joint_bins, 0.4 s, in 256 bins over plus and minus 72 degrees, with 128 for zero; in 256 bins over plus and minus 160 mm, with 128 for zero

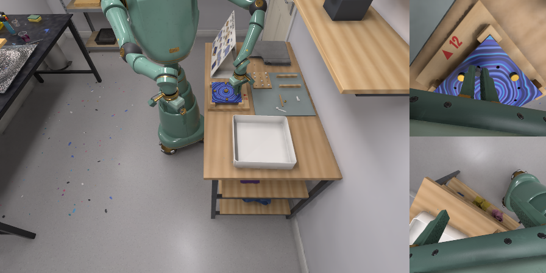R joints 65 3 -32 46 76 -128 -50, 599 -153 1058, 0 0 -100, -89 -45 0, 110. L joints 76 44 -117 89 94 -62 -104, 422 283 882, -1 0 -100, 14 -99 0, 11. Torso joints 470. Base. Camera 1249 -270 1797, -54 22 -82, 39 92 -2

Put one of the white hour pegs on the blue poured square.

128 128 128 128 128 128 128 255 126 127 128 125 127 130 127 13 128 128 128 128
